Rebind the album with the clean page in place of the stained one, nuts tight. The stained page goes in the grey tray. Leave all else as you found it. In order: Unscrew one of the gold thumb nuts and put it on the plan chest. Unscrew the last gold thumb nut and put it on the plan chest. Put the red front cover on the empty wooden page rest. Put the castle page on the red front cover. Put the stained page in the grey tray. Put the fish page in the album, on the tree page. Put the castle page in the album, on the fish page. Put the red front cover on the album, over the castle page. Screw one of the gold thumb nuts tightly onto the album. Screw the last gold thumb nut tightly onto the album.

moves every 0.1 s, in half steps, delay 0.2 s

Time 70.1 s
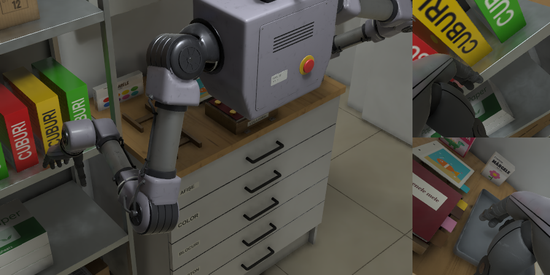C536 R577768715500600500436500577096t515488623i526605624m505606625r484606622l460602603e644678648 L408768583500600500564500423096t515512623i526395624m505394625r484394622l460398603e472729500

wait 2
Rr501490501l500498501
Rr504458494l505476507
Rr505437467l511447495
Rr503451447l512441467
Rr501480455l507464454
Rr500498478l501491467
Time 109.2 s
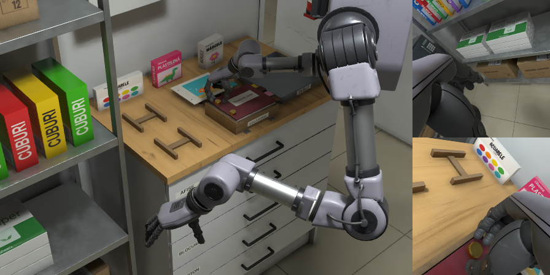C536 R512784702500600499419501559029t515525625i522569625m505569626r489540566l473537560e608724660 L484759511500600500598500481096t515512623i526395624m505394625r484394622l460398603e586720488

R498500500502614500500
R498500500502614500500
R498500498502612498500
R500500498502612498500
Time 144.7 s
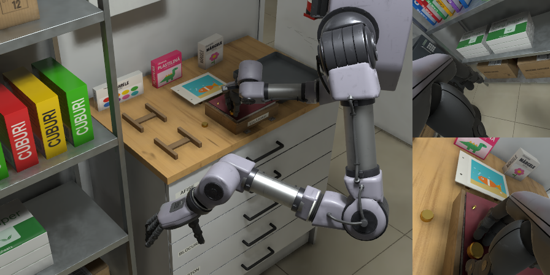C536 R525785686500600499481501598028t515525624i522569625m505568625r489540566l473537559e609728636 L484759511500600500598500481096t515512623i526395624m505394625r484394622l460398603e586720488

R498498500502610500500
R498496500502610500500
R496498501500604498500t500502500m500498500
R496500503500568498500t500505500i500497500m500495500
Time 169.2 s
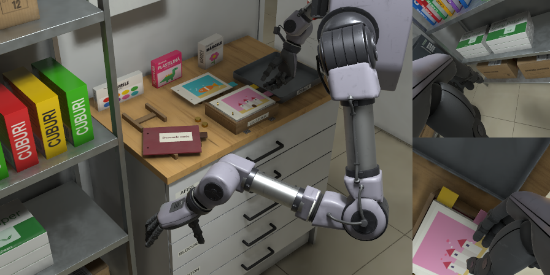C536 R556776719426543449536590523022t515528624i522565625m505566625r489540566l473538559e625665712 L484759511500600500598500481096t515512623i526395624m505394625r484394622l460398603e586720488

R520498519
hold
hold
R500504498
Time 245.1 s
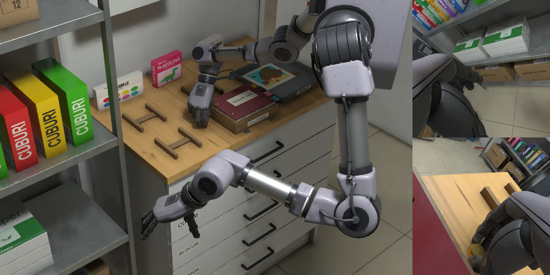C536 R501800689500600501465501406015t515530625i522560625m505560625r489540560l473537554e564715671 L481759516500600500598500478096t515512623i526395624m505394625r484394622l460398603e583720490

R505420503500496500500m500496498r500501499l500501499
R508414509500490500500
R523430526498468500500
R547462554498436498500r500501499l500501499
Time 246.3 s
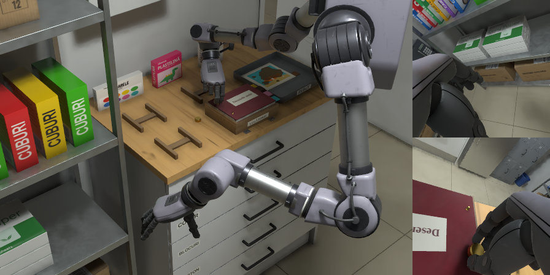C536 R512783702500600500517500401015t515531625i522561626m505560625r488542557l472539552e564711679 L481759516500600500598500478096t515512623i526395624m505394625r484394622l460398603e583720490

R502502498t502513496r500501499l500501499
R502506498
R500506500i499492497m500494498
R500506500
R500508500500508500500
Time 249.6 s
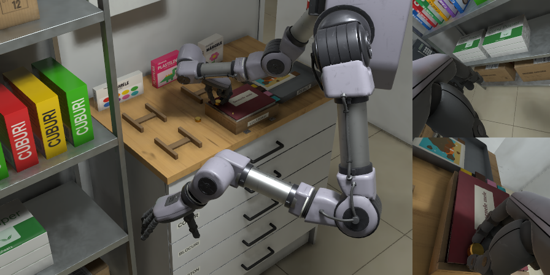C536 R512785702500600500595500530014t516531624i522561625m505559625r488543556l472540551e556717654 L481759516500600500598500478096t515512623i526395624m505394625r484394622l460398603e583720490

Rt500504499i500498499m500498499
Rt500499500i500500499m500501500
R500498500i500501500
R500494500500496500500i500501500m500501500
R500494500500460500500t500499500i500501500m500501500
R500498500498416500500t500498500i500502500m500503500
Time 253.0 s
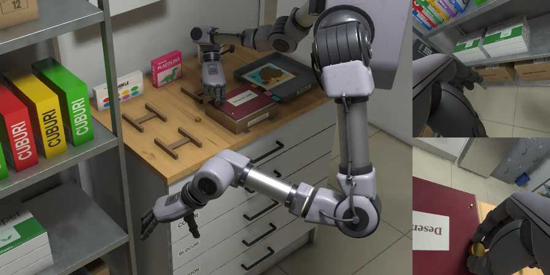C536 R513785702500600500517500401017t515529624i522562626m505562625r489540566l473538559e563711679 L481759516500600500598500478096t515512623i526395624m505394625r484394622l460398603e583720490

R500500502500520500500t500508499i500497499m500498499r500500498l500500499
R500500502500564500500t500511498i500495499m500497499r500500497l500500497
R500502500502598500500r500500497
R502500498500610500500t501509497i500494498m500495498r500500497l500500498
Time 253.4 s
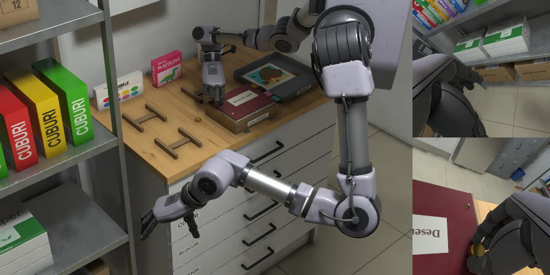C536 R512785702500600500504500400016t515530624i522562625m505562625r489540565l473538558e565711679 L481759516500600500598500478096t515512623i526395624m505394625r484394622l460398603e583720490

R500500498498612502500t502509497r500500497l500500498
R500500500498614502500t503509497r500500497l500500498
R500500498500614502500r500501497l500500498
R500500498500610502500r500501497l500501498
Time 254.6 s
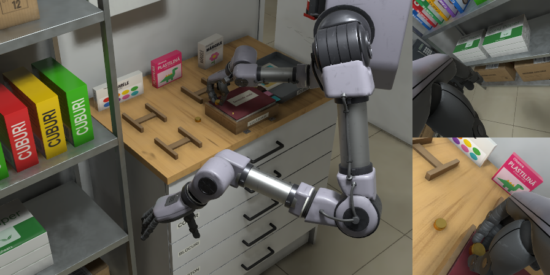C536 R512785701500600499443501582015t515531624i522561625m505561625r488543556l472540551e601728651 L481759516500600500598500478096t515512623i526395624m505394625r484394622l460398603e583720490

R500500500502614498500
R500500500502612498500
R498498500502612498500
R500498500499612496500
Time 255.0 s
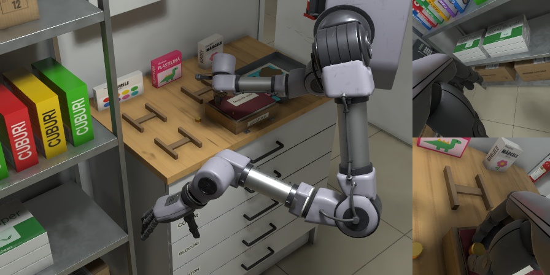C536 R512786702499600499523501597015t515531624i522561625m505561625r488543556l472540551e582728645 L481759516500600500598500478096t515512623i526395624m505394625r484394622l460398603e583720490

R500498500499612496500
R500498500500612498500
R500498500500590498500t501505499i500497499m500498499
R500498500500548498500t500501500i500499500m500499500
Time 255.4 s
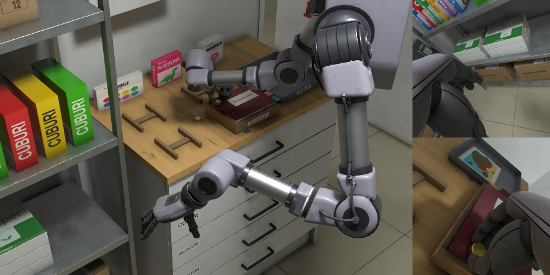C536 R512786702499600500587501549015t515531624i522561625m505561625r488543556l472540551e561720651 L481759516500600500598500478096t515512623i526395624m505394625r484394622l460398603e583720490

R500496498t500499500i500501500m500501500
R501494496i500501500
R500492498498478498500t500499500i500501500m500501500
R500496500500436500500i500501500m500502500
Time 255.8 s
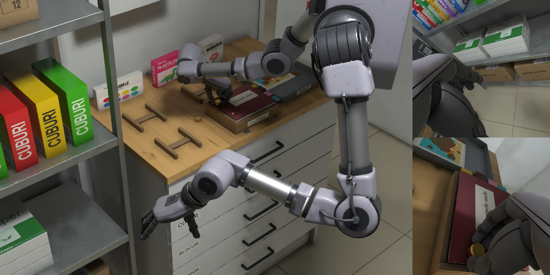C536 R512785702499600500595500530018t515529624i522563625m505562625r488543556l472540551e556718654 L481759516500600500598500478096t515512623i526395624m505394625r484394622l460398603e583720490

R502500498500404500500t500496500i500504500m500504500
R504502497500392500500t500497500m500504500
R500500500500388500500
R500500500502388500500t500499500i500502500m500503500r500498505l500499504
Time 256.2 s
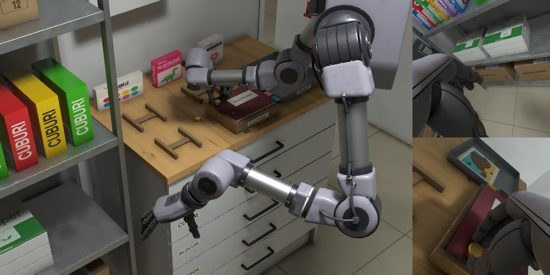C536 R512784701500600499568501573023t515527624i522565625m505565625r488543556l472540551e565723649 L481759516500600500598500478096t515512623i526395624m505394625r484394622l460398603e583720490

R500500500502390502500i500502500r500499505l501498505
R500500500500388502500t500499500r500499505l501498506
R500500500500386502500r500499505l500499504
R500500500500386502500r500499505l500500503
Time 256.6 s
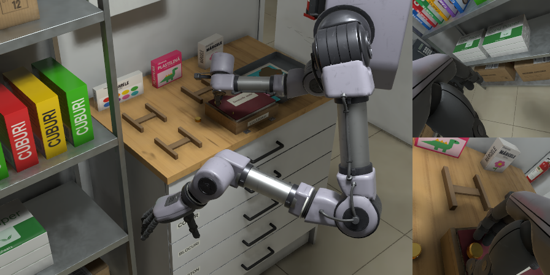C536 R512784701501600500482501598028t515526624i522569625m505568625r488542561l473538556e592729646 L481759516500600500598500478096t515512623i526395624m505394625r484394622l460398603e583720490

R502500500498388502500r500499504
R500498502498388502500l500500501
R500498502498390502500
R498498502498390502500
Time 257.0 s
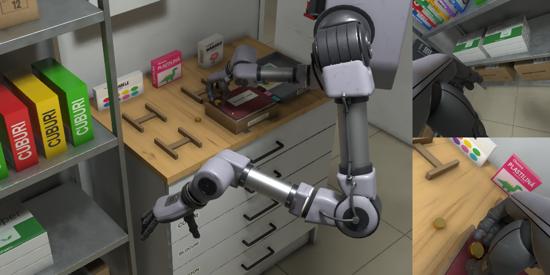C536 R512785701501600500414501552028t515525624i522569625m505569625r489540566l473538559e608725659 L481759516500600500598500478096t515512623i526395624m505394625r484394622l460398603e583720490

R500498500498388500500
R500498500498390500500
R498498500498388500500
R498496502496388501500
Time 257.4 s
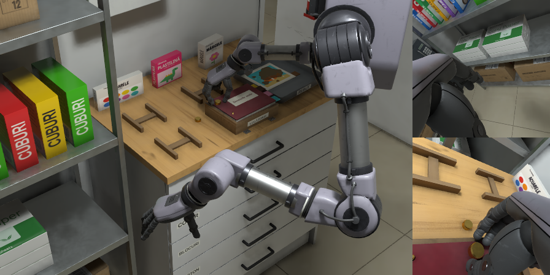C536 R512785701501600501402501483028t515525624i522569625m505569625r489540566l473538559e609719674 L481759516500600500598500478096t515512623i526395624m505394625r484394622l460398603e583720490

R498496500496390501500
R498498500498386500500
R498498498498386498500
R498498500498388498500
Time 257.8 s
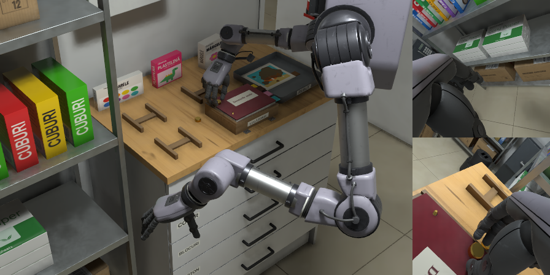C536 R512785702499600502456501410028t515525624i522569625m505569625r489540566l473538559e586714683 L481759516500600500598500478096t515512623i526395624m505394625r484394622l460398603e583720490

R498498498498408498500t500502500i500497500m500498500
R499502496499454496500t500504500i500495500m500496500
R504506499i500495500m500496500
R504504501500498498500t500503500i499495500m500496500
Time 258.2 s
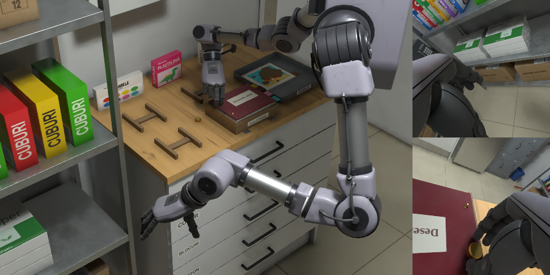C536 R512785701499600500516500401024t515527624i522566625m505567625r489540566l473538559e564711679 L481759516500600500598500478096t515512623i526395624m505394625r484394622l460398603e583720490

Rt500503500i500495500m500496500
R500500498t500503500i499495500m500496500
Rt500498500i499494500m500496500
Ri500500499m500496500
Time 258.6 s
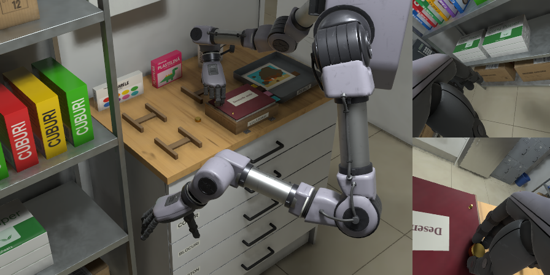C536 R513785702500600500517500401017t515529624i522561626m505562625r489540566l473538559e563711679 L481759516500600500598500478096t515512623i526395624m505394625r484394622l460398603e583720490

R500500500500506500500t500502500i500497499m500500499
R500502502502542500500t501509499i500496499m500500499r500500499
R500502502502584500500t501513497i499494498m500498498r500500497l500500497
R502500500500606500500i499493498m500496499
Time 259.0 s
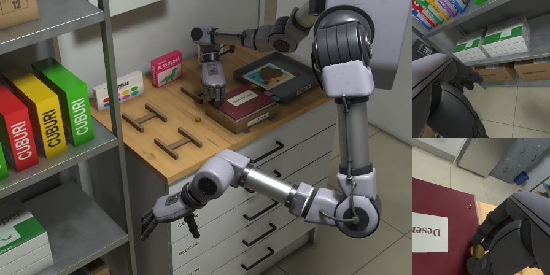C536 R512785701500600500512500401017t515528625i522560626m505560625r489540566l473538559e564711679 L481759516500600500598500478096t515512623i526395624m505394625r484394622l460398603e583720490

R500500498498612502500t502511497i499492497m500494498r500500497
R500500498498614502500r500500497l500500498
R500500500500612502500l500500498
R500500500500610502500r500500497l500500498
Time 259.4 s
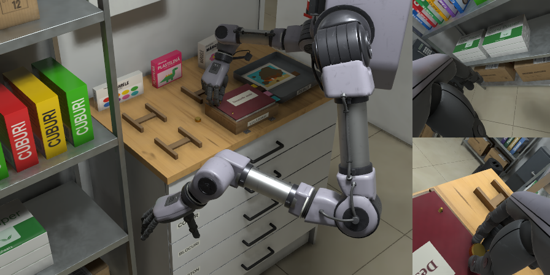C536 R512786701501600501430501428014t514530624i522560625m505560625r489540562l473538556e594715683 L481759516500600500598500478096t515512623i526395624m505394625r484394622l460398603e583720490

R502500498501610504500l500501498
R502500500500610502500r500501497l500501498
R500500500500608502500
R498500500502606502500r500501498l500501498
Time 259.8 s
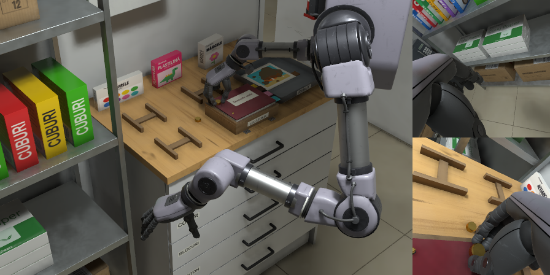C536 R512786701501600499400501503014t514531624i522560626m505560625r489540559l473538553e609720672 L481759516500600500598500478096t515512623i526395624m505394625r484394622l460398603e583720490

R500500500504608499500
R500500500502612500500
R500500500502614500500r500501499l500501499
R500500500502614500500
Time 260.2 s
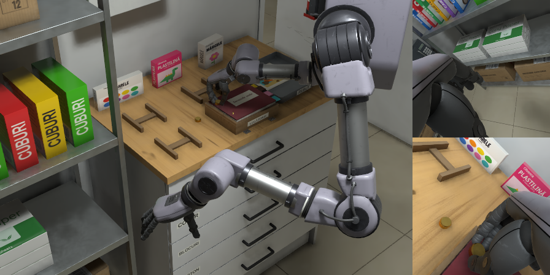C536 R512786701500600499432501574014t515531624i522560626m505560625r488541557l472539551e604727654 L481759516500600500598500478096t515512623i526395624m505394625r484394622l460398603e583720490

R500500498502614498500
R500500500502612498500
R500500500502614498500
R500500498502612498500
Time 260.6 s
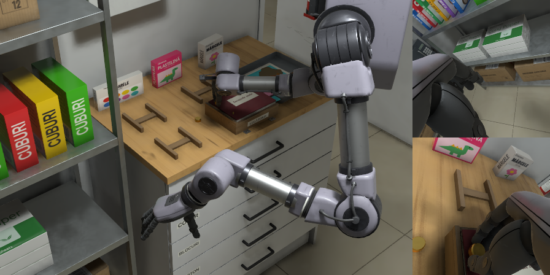C536 R512786702499600499510501599014t515531624i522560625m505560625r488542556l472540551e585728645 L481759516500600500598500478096t515512623i526395624m505394625r484394622l460398603e583720490

R500500498500610498500
R500500498500612498500
R500500498499610496500t502509497i499494498m500495498r500501500
R500498498497574496500t501504499i500497499m500498499
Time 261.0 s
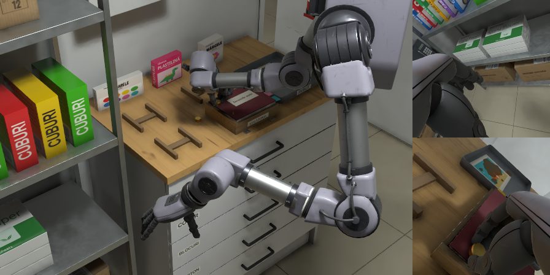C536 R512786702499600500580501560014t515531624i522560625m505560625r488542556l472540551e564722650 L481759516500600500598500478096t515512623i526395624m505394625r484394622l460398603e583720490

R500498498498532498500t500499500i500501500m500501500r500499500
R502496498r500499500
R501492496500498500500i500501500m500501500
R500494498500462500500t500499500m500501500
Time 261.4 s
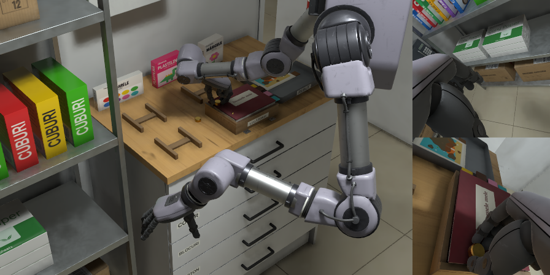C536 R512785702500600500596500529018t515529624i522562626m505561625r488542556l472540551e556717654 L481759516500600500598500478096t515512623i526395624m505394625r484394622l460398603e583720490

R500498500500418500500t500498500i500502500m500503500
R502502498500394500500t500495500i501507499m500506500r500499502l500499502
R502502498500388500500t500496500i501508499m500506500r500499505l500499504
R500500500502388500500t500498500i500505500r500498506l500499504
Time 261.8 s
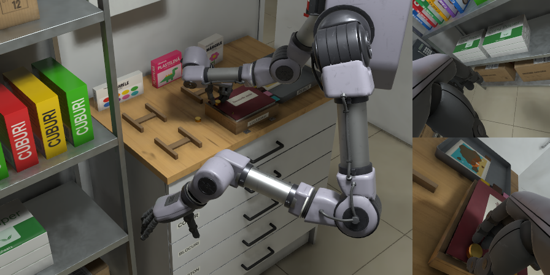C536 R512785701500600499569501572023t515527624i522565625m505565625r488542556l472540551e567724648 L481759516500600500598500478096t515512623i526395624m505394625r484394622l460398603e583720490

R500500500502388502500i500501500r500499506l500499505
R500500500500390502500r500499505l500499504
R500500500500388502500i500499500l500499504
R500498502500388502500r500500502
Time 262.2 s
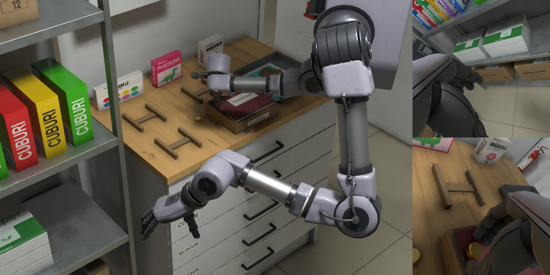C536 R512785701501600499494501600029t515524624i522569625m505568625r489540564l473538557e589729645 L481759516500600500598500478096t515512623i526395624m505394625r484394622l460398603e583720490

R502498502500388502500
R500498502500386502500
R500500500498388502500
R500498500498390502500
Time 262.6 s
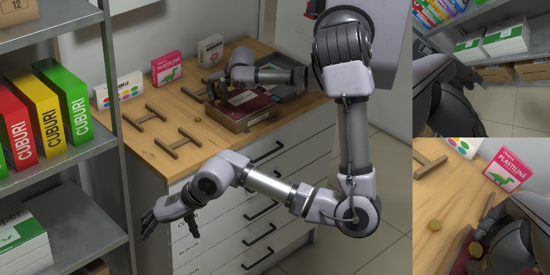C536 R512785701501600500422501562029t515524624i522569625m505568625r489540566l473538559e606726656 L481759516500600500598500478096t515512623i526395624m505394625r484394622l460398603e583720490

R498498502498388502500
R498498502498386500500
R498496500498390500500
R498496500498390500500
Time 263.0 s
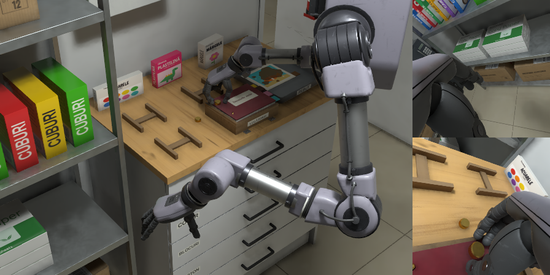C536 R512785702501600501401501484029t515524624i522569625m505568625r489540566l473538559e608719676 L481759516500600500598500478096t515512623i526395624m505394625r484394622l460398603e583720490

R498498500498386500500
R498496500496388501500
R498496498496386501500
R498498500498390498500
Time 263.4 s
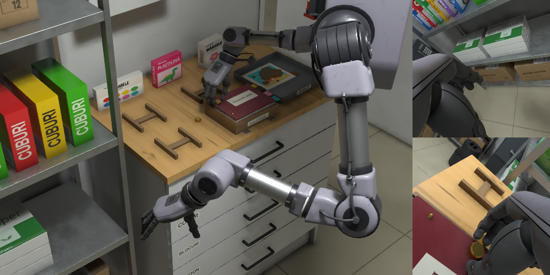C536 R512785702500600501446501416029t515524624i522569625m505569625r489540566l473538559e589715684 L481759516500600500598500478096t515512623i526395624m505394625r484394622l460398603e583720490

R498498498500390498500t500501500
R500500498500426498500t500505500i500496500m500496500
R502504498500466498500
Rt500505500i500496500m500496500
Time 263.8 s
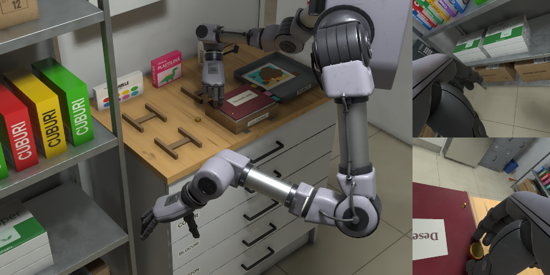C536 R512785701499600500514500401027t515526624i522568625m505568625r489540566l473538559e565711679 L481759516500600500598500478096t515512623i526395624m505394625r484394622l460398603e583720490

R500502500500500498500t500504500i500496500m500496500
Rt500499500i500496500m500496500
Ri500495500m500496500
R502500498500504500500i500495500m500501500
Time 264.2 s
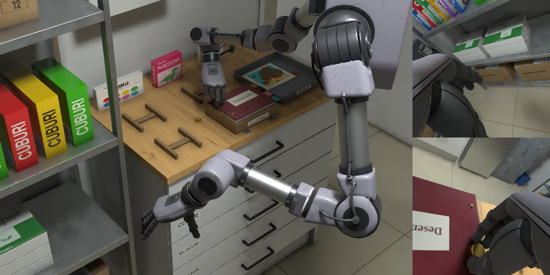C536 R512785702500600500517500401018t515529625i522563625m505562625r489540566l473538559e563711679 L481759516500600500598500478096t515512623i526395624m505394625r484394622l460398603e583720490

R500500500500538500500t501504499i500500499m500500499
R500502502500582500500t501509498i500499499m500498499r500500499l500500499
R502500502500606500500t501513497i500497499m500495499r500500497l500500497
R502500498500610502500i500495498m500495498
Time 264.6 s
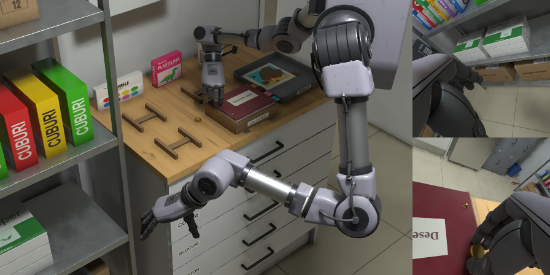C536 R512786701500600501497501400017t515529624i522561625m505562625r489540566l473538559e567712679 L481759516500600500598500478096t515512623i526395624m505394625r484394622l460398603e583720490

R500500498500612502500i500494499m500494498r500500497l500500498
R500500498498614502500r500500497l500500498
R500500500498614502500i500495499l500500498
R500500500500612502500r500500497l500500498
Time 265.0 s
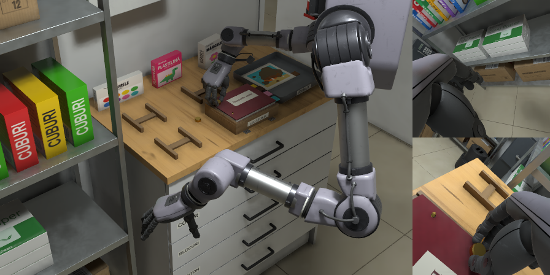C536 R512786701502600501419502442014t514531624i522561625m505561625r489540562l473538556e599716682 L481759516500600500598500478096t515512623i526395624m505394625r484394622l460398603e583720490

R500500498502612502500
R498500498502612502500t502510497r500501497l500501498
R498500500502614502500
R498500500502612502500
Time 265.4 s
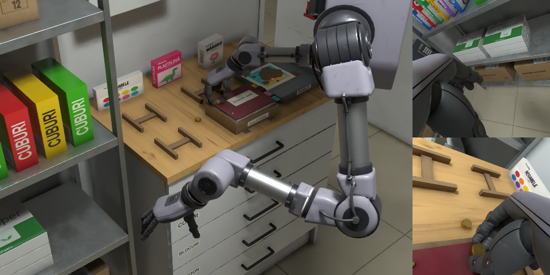C536 R512786701501600499402502521015t514531624i522561625m505561625r489540558l473538554e609722667 L481759516500600500598500478096t515512623i526395624m505394625r484394622l460398603e583720490

R498500500502610502500r500501499l500501498
R498500500504612499500
R498500500504614497500
R500500500502612498500t502509498r500501499l500501500
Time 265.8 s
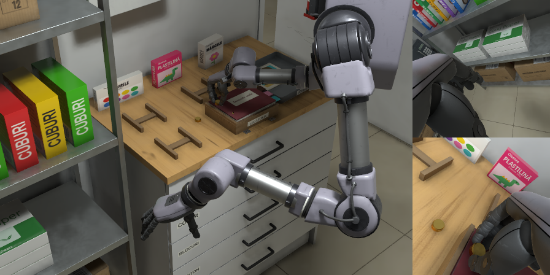C536 R512786701500600499450501586014t514531624i522561625m505561625r488542557l472539551e600728650 L481759516500600500598500478096t515512623i526395624m505394625r484394622l460398603e583720490

R500500500502610500500
R500500500502612498500
R500500500500612498500
R500500500500612498500
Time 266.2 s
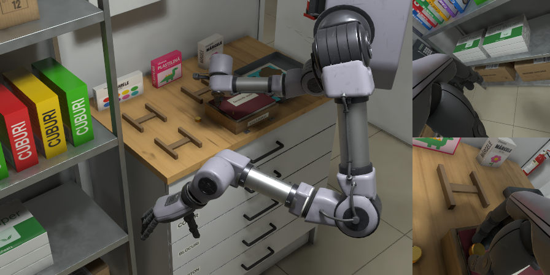C536 R512786702499600500530501595015t515531624i522561625m505561625r488543556l472540551e579727645 L481759516500600500598500478096t515512623i526395624m505394625r484394622l460398603e583720490

R500500500500612498500
R500500498499608496500t501508498i500496499
R500498498499574496500t501503499i500498499m500498499
R500498498498532498500t500499500i500501500m500501500
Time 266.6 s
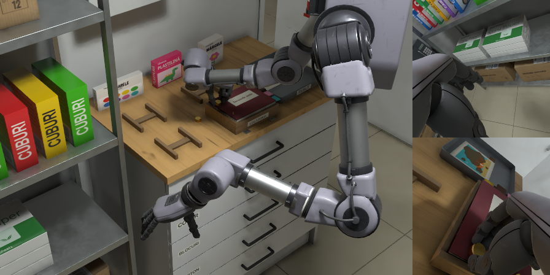C536 R512786702499600500590501543014t515531624i522560625m505561625r488543556l472540551e559719652 L481759516500600500598500478096t515512623i526395624m505394625r484394622l460398603e583720490

R502496498
R502492498500498500500t500499500m500501500
R502494498500462500500i500501500m500501500
R500498498500418500500t500498500i500502500m500503500
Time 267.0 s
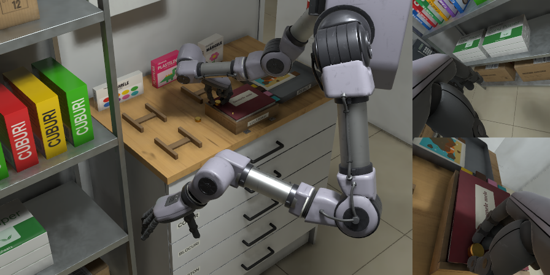C536 R512785702500600500595500530018t515529624i522562625m505562625r488543556l472540551e556717654 L481759516500600500598500478096t515512623i526395624m505394625r484394622l460398603e583720490

R502502498500396500500t500495500i501506500m500506500r500499502l500499502
R500502500500390500500t500496500r500499505l500499504
R500500500502386500500i500504500r500497506l500499504
R502500500502388502500r500498506l500499504
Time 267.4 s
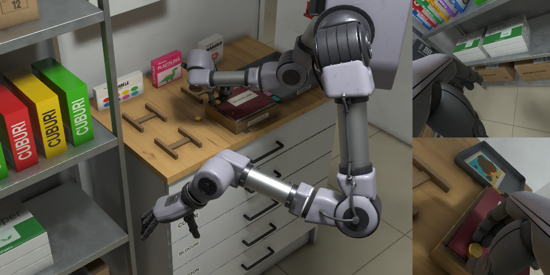C536 R512785701500600499553501585027t514525624i522567625m505568625r488542558l472539553e572725647 L481759516500600500598500478096t515512623i526395624m505394625r484394622l460398603e583720490

R502500500500388502500r500499505l500499504
R500500500500388502500l500499503
R500498500500388502500l500499502
R500498502500388502500r500500501
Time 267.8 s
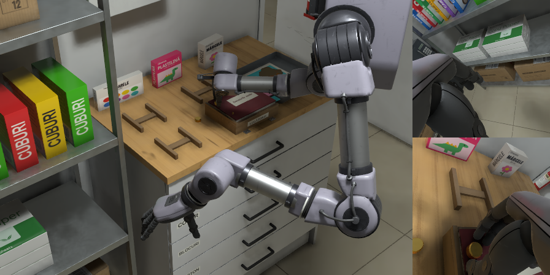C536 R512785701501600499473501596029t514525624i522569625m505569625r489540565l473538558e594729646 L481759516500600500598500478096t515512623i526395624m505394625r484394622l460398603e583720490

R500498502500386502500
R500498500498388502500
R500498500498388502500
R498498502498388502500
